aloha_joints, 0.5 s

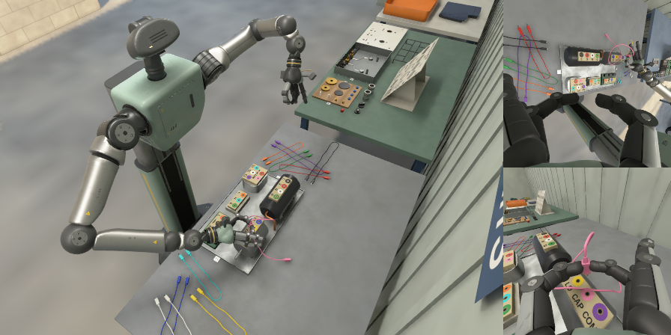R joints 32 66 -75 112 11 11 140, 522 -120 181, 57 80 -18, 82 -57 4, 7, tips 0 -14 129, 23 84 143, 0 10 131, -23 77 146. L joints 150 88 -120 122 -82 34 -136, 424 329 414, 23 -52 -83, -7 -85 52, 22, tips 0 21 129, 23 -103 129, 0 -19 130, -23 -100 132. Torso joints 815. Base. Camera 905 -640 1247, -38 54 -75, 84 55 -4
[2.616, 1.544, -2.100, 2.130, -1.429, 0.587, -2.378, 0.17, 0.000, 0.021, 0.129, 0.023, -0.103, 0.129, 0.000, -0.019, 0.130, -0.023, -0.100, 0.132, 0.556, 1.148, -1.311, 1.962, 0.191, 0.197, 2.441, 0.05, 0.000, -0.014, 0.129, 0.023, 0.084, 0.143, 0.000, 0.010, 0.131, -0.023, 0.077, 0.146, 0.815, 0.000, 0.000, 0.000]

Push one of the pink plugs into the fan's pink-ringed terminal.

[2.616, 1.544, -2.100, 2.130, -1.430, 0.587, -2.378, 0.18, 0.000, 0.021, 0.129, 0.023, -0.102, 0.129, 0.000, -0.018, 0.131, -0.023, -0.103, 0.128, 0.532, 1.120, -1.316, 1.922, 0.209, 0.211, 2.430, 0.00, 0.000, -0.008, 0.125, 0.023, 0.088, 0.140, 0.000, -0.001, 0.124, -0.023, 0.077, 0.146, 0.815, 0.000, 0.000, 0.000]
